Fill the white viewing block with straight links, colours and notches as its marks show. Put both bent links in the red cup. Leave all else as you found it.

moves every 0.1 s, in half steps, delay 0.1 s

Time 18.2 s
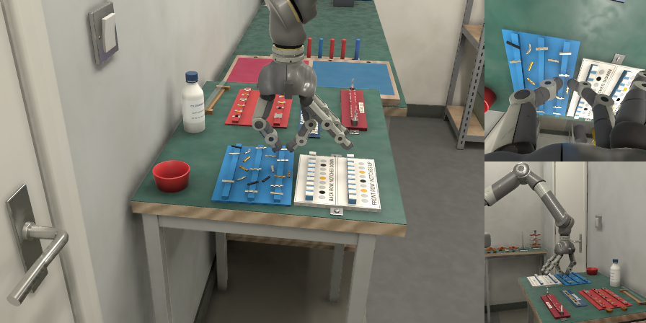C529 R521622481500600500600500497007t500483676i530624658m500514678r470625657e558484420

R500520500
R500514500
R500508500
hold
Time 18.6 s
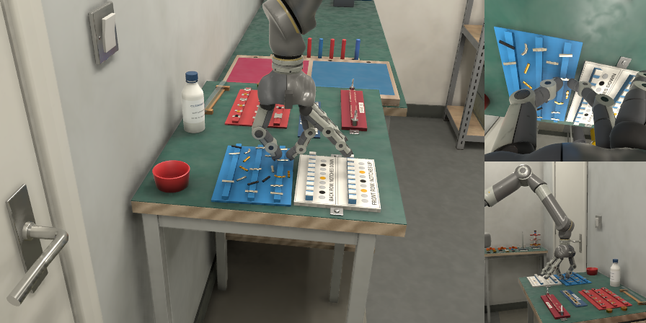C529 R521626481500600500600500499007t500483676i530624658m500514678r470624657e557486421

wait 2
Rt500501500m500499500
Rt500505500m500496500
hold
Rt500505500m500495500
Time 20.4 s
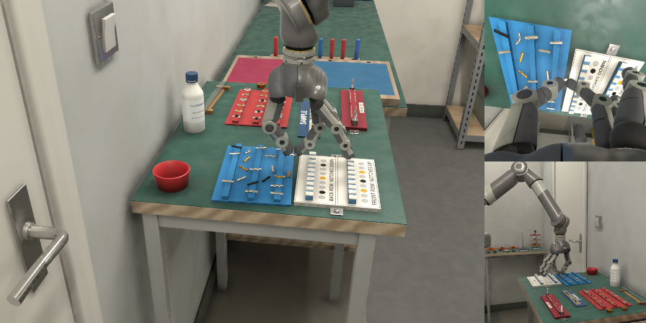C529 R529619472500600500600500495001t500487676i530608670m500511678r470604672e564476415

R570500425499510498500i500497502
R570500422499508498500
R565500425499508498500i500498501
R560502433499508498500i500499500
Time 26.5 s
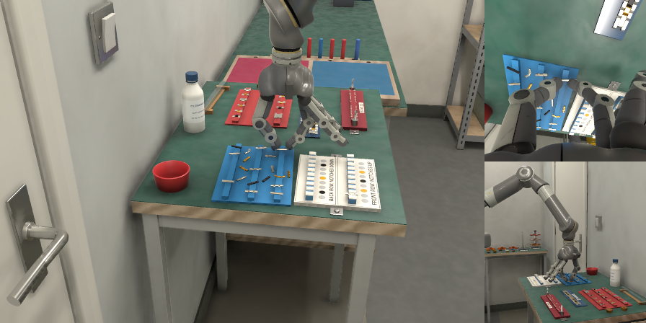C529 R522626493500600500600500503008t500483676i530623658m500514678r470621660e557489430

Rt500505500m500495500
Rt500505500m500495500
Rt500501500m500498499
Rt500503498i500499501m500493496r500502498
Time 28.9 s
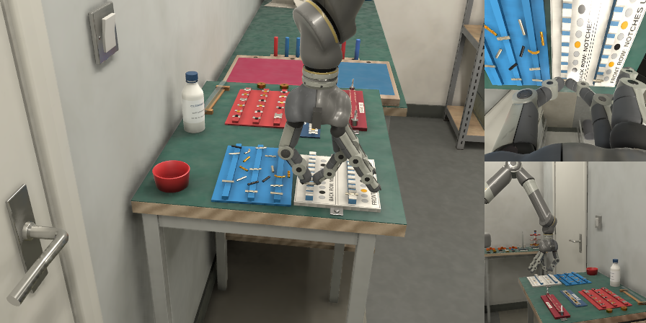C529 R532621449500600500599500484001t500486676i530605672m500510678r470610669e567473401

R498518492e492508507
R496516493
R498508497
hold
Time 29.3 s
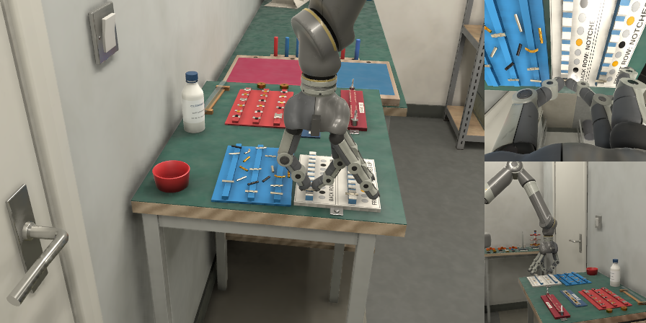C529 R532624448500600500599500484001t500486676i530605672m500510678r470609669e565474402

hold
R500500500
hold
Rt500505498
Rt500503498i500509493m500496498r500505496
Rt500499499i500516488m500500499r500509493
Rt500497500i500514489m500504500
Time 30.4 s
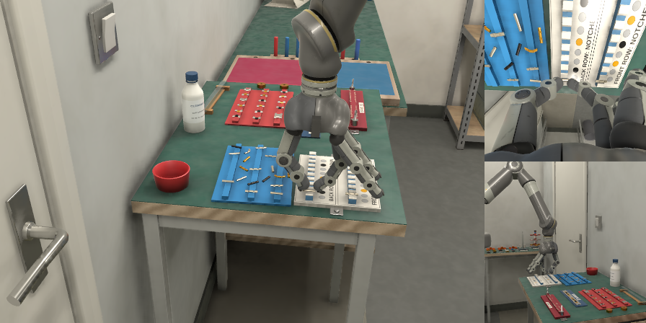C529 R532624448500600500599500484007t500484676i530617663m500514678r470618663e565474402

R498498501i500505496r500505495
R494484501i500505496r500505495
R484470500500502500500i500504496r500505496
R456474500500506500500i500503497r500503497
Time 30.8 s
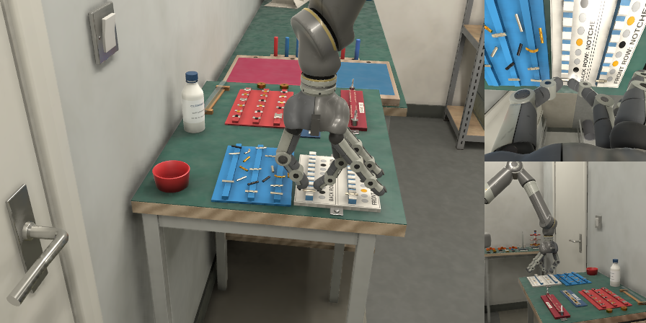C529 R531622448500600500599500484007t500483676i530622659m500514678r470620662e567473400

R433488500500508500500r500505496
R433498500500506500500
R452502500500504500500
R478502501
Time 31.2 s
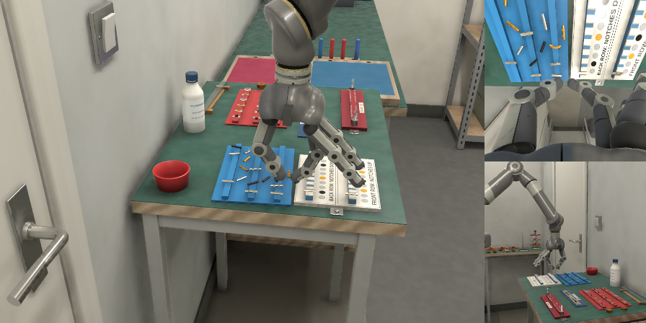C529 R518619448500600500598500479008t500483676i530624657m500514678r470624657e562479397

R493500500
hold
R500500500
R500502500
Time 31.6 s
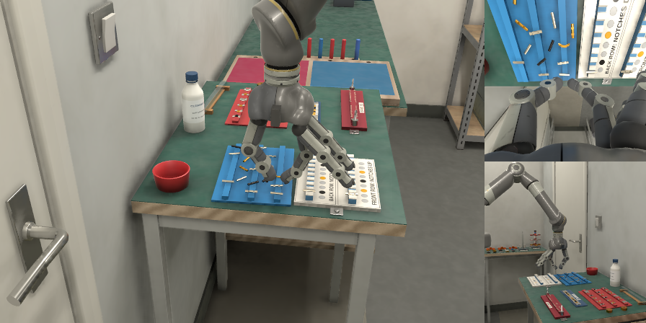C529 R516619448500600500598500479008t500483676i530624657m500514678r470625657e562479397

R501512502
R501524502500502500500
R500526500
R500522500500502500500
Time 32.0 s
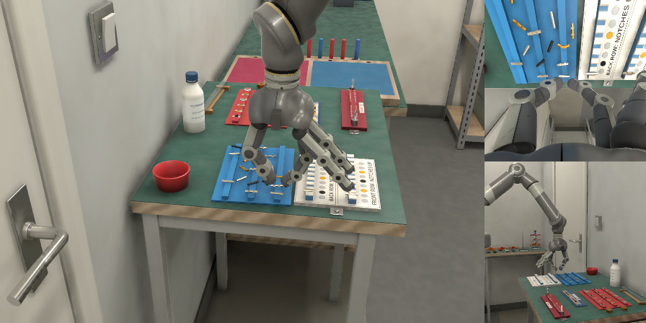C529 R516623448500600500598500478008t500483676i530624657m500514678r470625657e560481398

R500514500
R500508500
R500504500
hold
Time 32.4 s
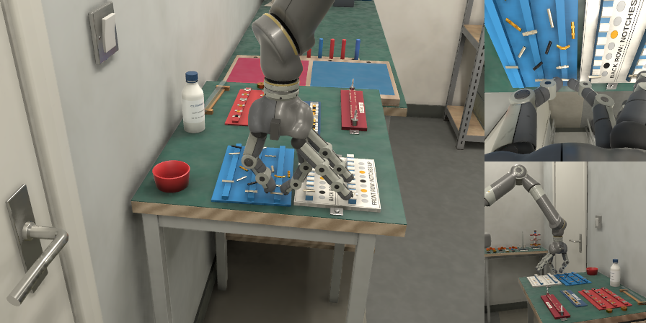C529 R516626448500600500597500478008t500483676i530624657m500514678r470625657e559483398

hold
hold
Rt500503500m500497500
Rt500505500m500495500
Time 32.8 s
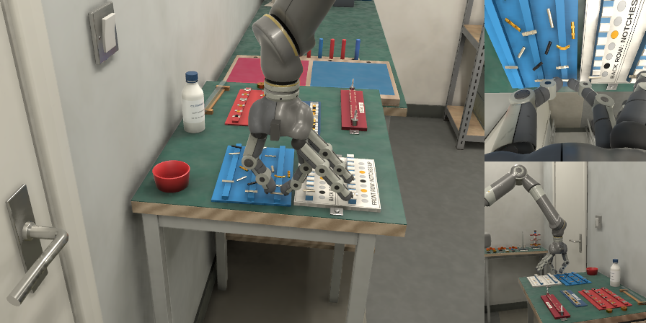C529 R516626448500600500598500478007t500483676i530624657m500514678r470625657e559483398

Rt500505500m500495500
Rt500505500m500495500
Rt500501499m500498499
Rt500503498i500497503m500494497r500496503
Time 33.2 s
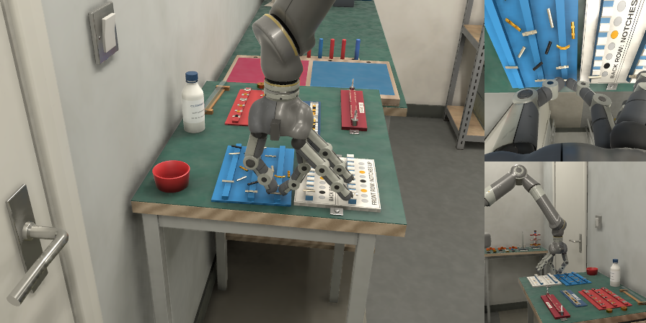C529 R516626448500600500598500478000t500487676i530624657m500511679r470625657e559483398

Rt500504498i500493506m500492496r500493506
Rt500505498r500493506
Ri500492506r500492506
Ri500492506r500492506
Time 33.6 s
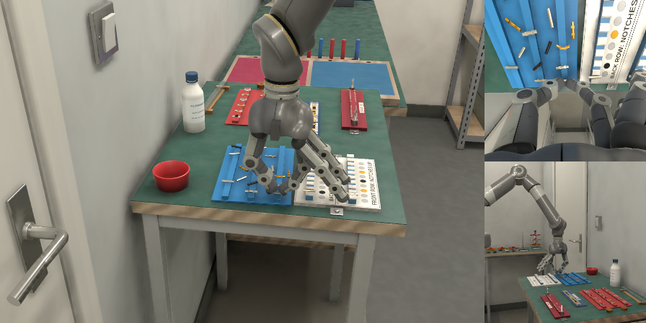C529 R516626448500600500598500478001t500487676i530617663m500510678r470617663e559483398

Ri500492506r500492506
Ri500492505r500492505
R500488500i500493504r500493505
R503472501
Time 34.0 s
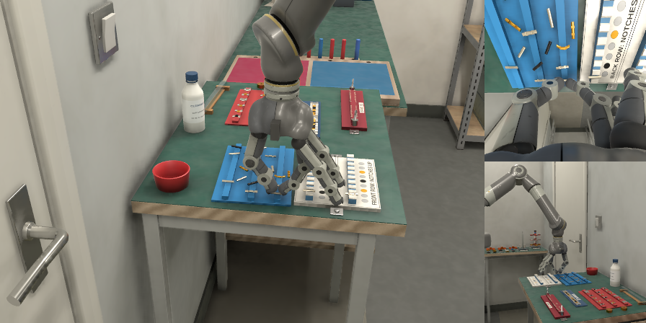C529 R516625448500600500598500478001t500487676i530607670m500510678r470607670e559482398

R523468512500498500500i500494503r500496502
R548472527500494500500i500494503r500499500
R562484538500492500500
R564496539500492500500r500498501
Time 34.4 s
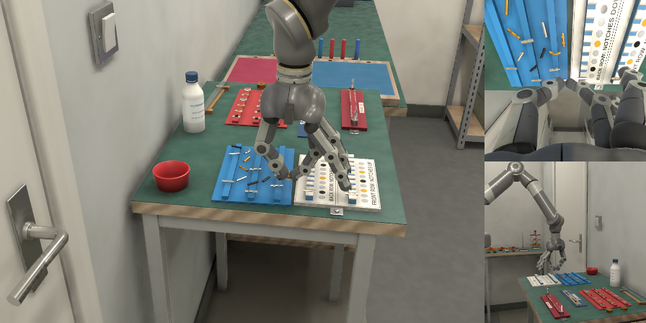C529 R525619453499600500598501482001t500487676i530601673m500510678r470605672e564476401

R552508530
R535512521499498498500r500496502
R519510512
hold
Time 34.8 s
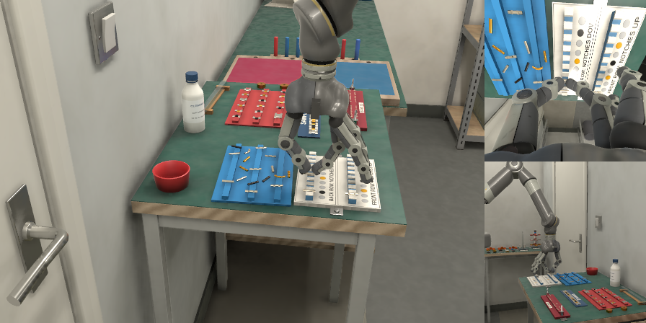C529 R533621458500600500599500484001t500487676i530600673m500510678r470601673e565474407

hold
hold
R497508495
R497514490
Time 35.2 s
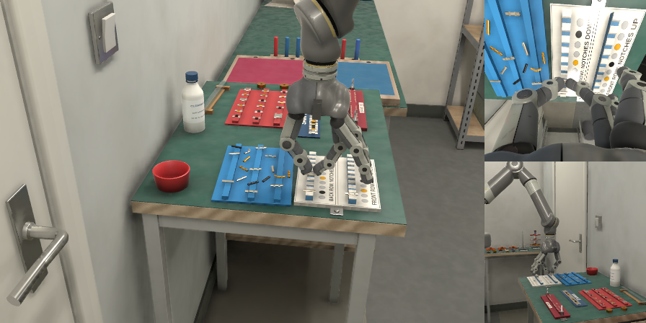C529 R533622458500600500599500484001t500487676i530600673m500510678r470601674e565475407

R498514492e496504505
R501510497
hold
hold
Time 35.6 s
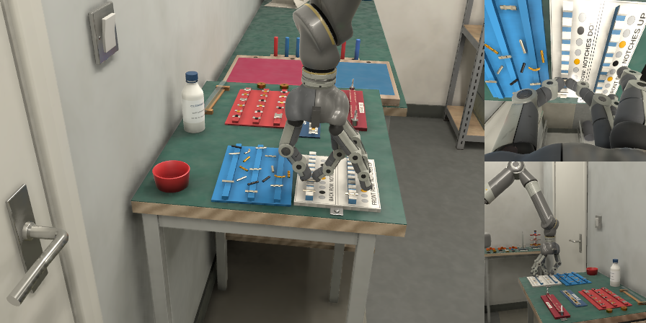C529 R533624457500600500599500484001t500487676i530600673m500510678r470601674e564475408

hold
Rt500504498i500502499m500494497r500502499
Rt500501499i500511494m500498498r500511493
Rt500498500i500520487m500502500r500516490
Rt500497500i500519487m500504500r500516489
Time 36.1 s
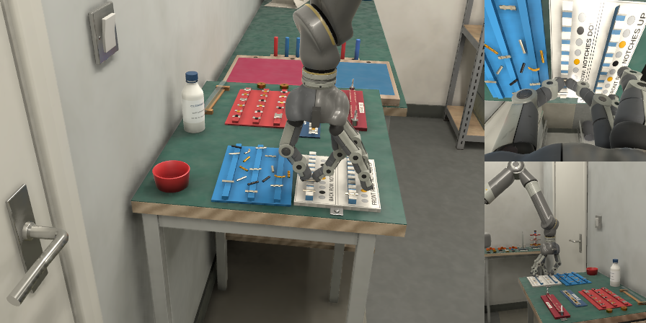C529 R533624457500600500599500484001t500486676i530607670m500511678r470606670e564475408

Rt500497500i500514489r500514490
Rr500510492
hold
hold
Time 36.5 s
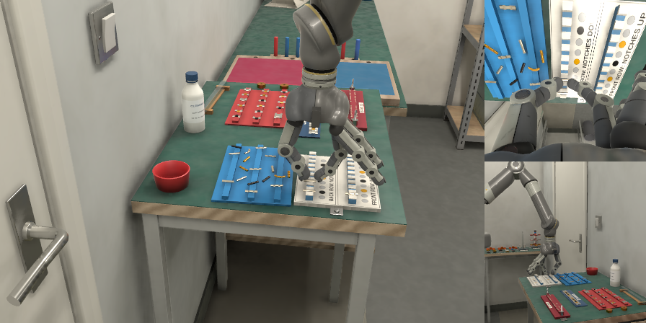C529 R533624457500600500599500484007t500484676i530624658m500514678r470624658e564475408

R495484503t500501500
R483470507t500504499i500499501m500495498r500501499
R458472520500502500500t500501500i500501500m500499500r500502498
R438484529r500503497
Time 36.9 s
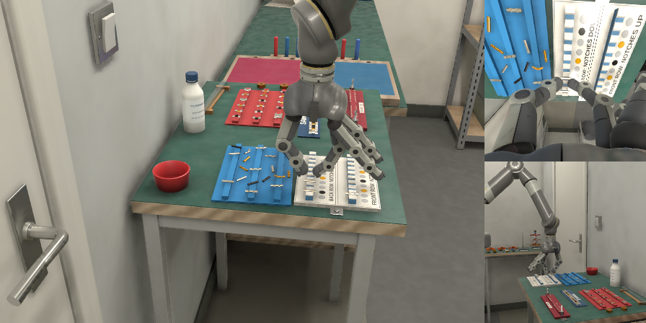C529 R530620458500600500599500484004t500485676i530624657m500512677r470622659e564475406

R440494528500502500500
R455498522
R478498510501502502500
Ri500502498
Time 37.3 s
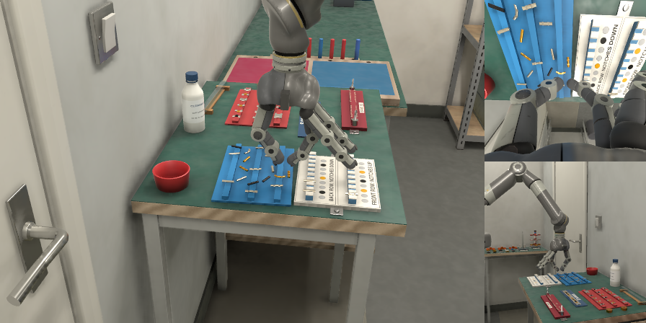C529 R519619464500600500598500482005t500485676i530623659m500513678r470622659e560480407

R500500500
hold
R500502500
R500516500
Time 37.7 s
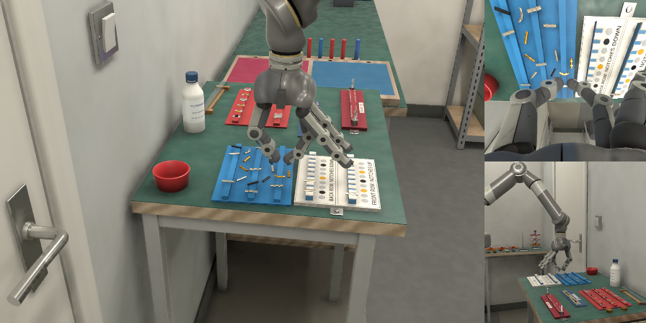C529 R519619464500600500598500482005t500485676i530623659m500513678r470622659e560480407

R501528502
R501530502
R500524500
R500516500
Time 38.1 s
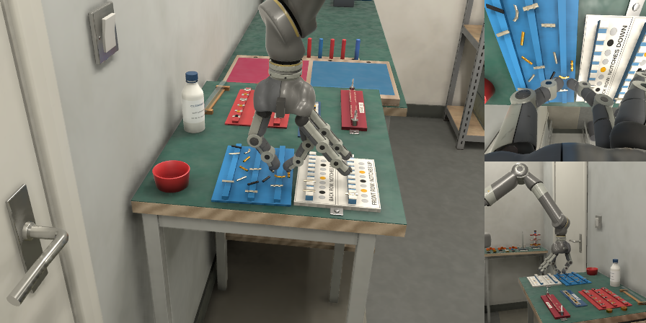C529 R519624464500600500598500482005t500485676i530623659m500513678r470622659e558483409

R500510500
hold
hold
R500500500
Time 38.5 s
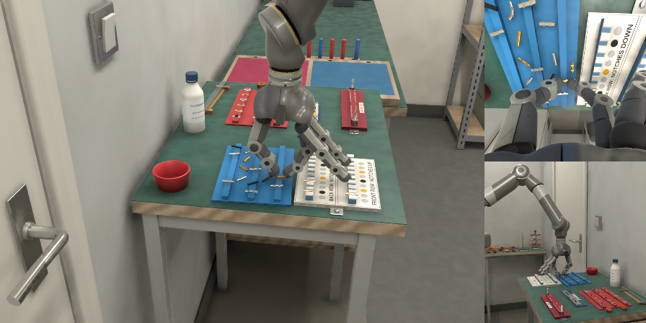C529 R519626464500600500598500482005t500485676i530623659m500513678r470622659e557484409

hold
Rt500504500i500502498m500497500r500502498
Rm500496500
Rt500505500m500496500
Rt500504500m500495500
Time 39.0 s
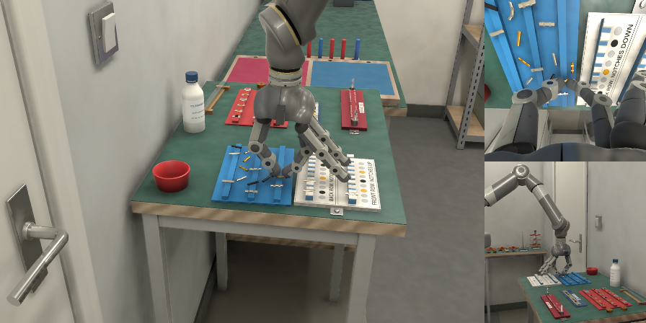C529 R519626464500600500598500482000t500488676i530622660m500511678r470621660e557484409

Rt500502499i500502498m500496498r500502498
Rt500504498i500498502m500493497r500498501
Ri500495504m500493496r500495504
Ri500493505r500495504
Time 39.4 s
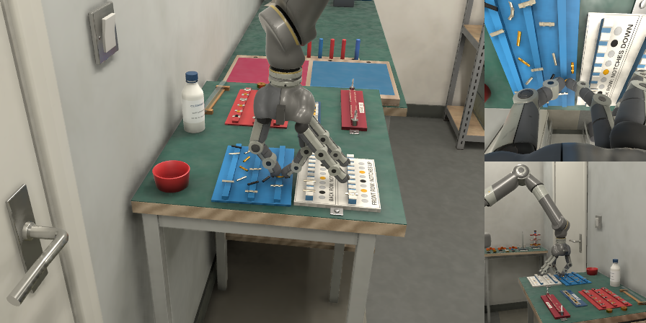C529 R519626464500600500598500482000t500488676i530619662m500510678r470616664e557484409

Ri500494505r500497502
Ri500497502r500498501
hold
R500498500
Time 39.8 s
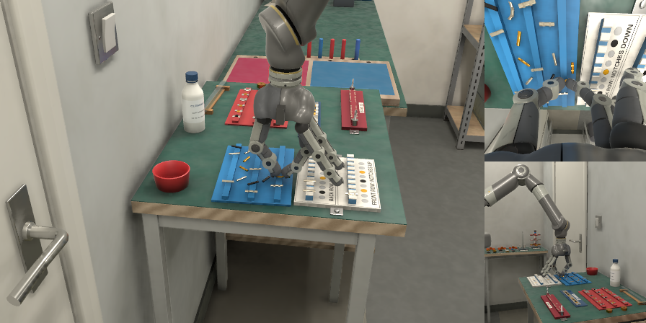C529 R519626464500600500598500482000t500488676i530609670m500510678r470607671e557484409

R500484500
R493470500500498500500
R468466498500490500500
R441472497499484498500
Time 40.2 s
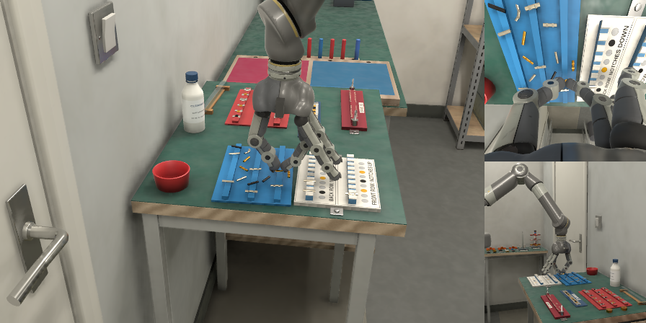C529 R516621464499600500599501485000t500488676i530607671m500510678r470606671e558482408

R417482500499480498500
R405492500500478500500i500503498r500505497
R402496499501476502500
R401496497501476502500
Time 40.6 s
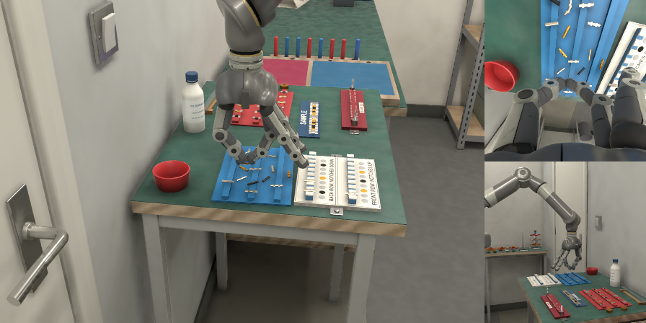C529 R496618464500600500600500502000t500488676i530608670m500510678r470608670e553490408

R401496497500476500500
R402496499500478500500
R409498499499480503500
R420498498499482503500
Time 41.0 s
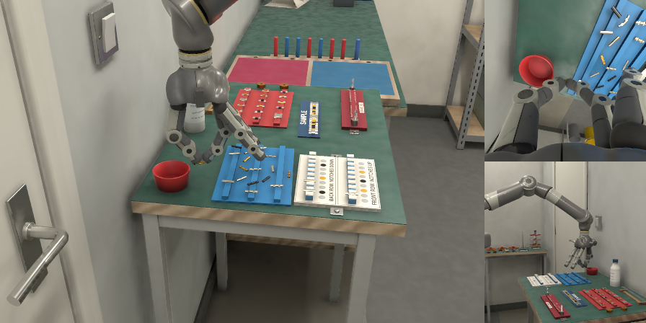C529 R475617463501600500598499518000t500488676i530609670m500510678r470609669e546503413

R439496498499486503500
R458496499501492502500
R479498500
hold
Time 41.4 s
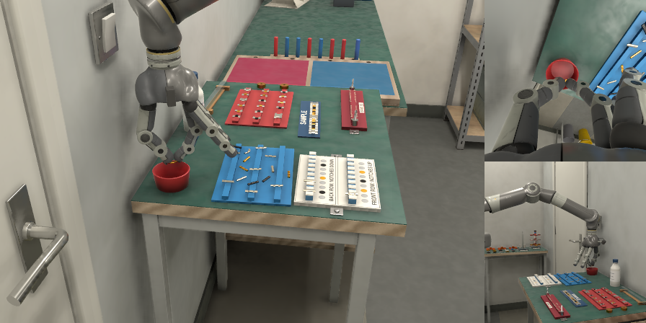C529 R465617463501600500597499525000t500488676i530609670m500510678r470610669e543511416

R501500502499500503500
R500498500
R500500500
R497514499
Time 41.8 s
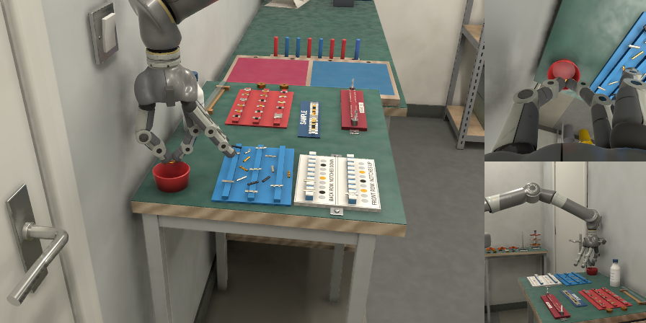C529 R465617463500600500597500525000t500488676i530609670m500510678r470610669e544510416

R497528499
R497532499
R497526499
R500516500
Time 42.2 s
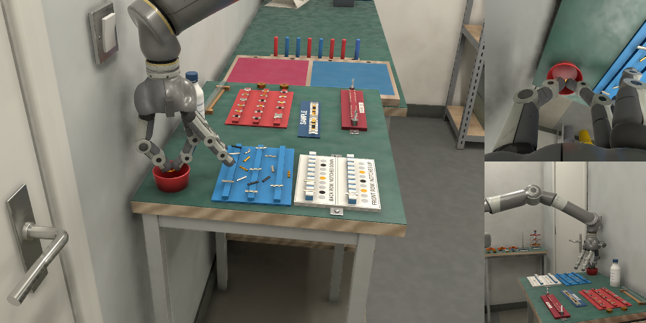C529 R464623463500600500597500526000t500488676i530609670m500510678r470610669e542514417

R500510500
R500506500
R500502500
hold
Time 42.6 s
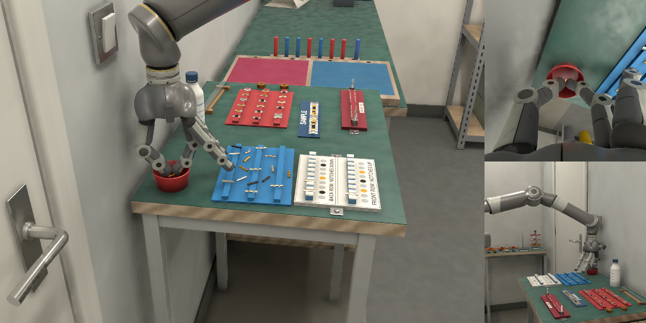C529 R464624463500600500597500525000t500488676i530609670m500510678r470610669e542515417

hold
Ri500503498
Rt500502498i500505496m500496498r500505496
Rt500498499i500509493m500500499r500509493
Rt500496500m500504500
Rt500496500i500509493r500508494
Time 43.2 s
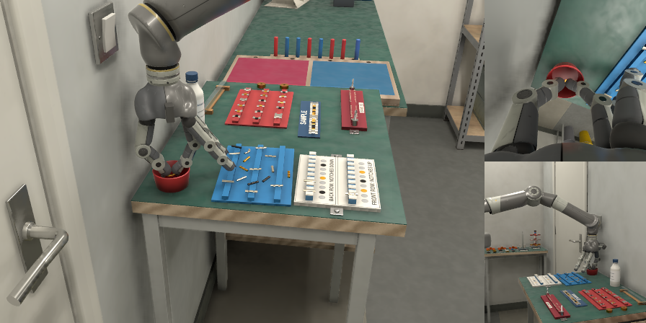C529 R464624463500600500597500525001t500486675i530613667m500511677r470613666e542515417

Rm500504501
Ri500505496r500505496
Ri500505496r500505496
Ri500505496r500505495
